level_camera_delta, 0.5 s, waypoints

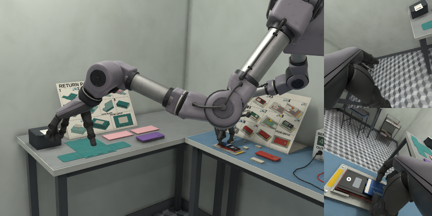R 339 588 1580, 7 99 -11, -86 1 -51, 17, tips 15 24 109, 23 66 110, 5 45 62, -12 42 56, -28 40 51. L -236 341 915, 0 100 0, 93 0 -36, 96, tips 15 12 123, 26 -105 124, 5 -106 125, -16 -106 122, -40 -102 103. Base. Camera 607, 1 25 97, 100 -4 0

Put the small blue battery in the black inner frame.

R500503500502500500485t501505498i500495498m500500500r500500500l500499501 L500500500t500500500 B500500500
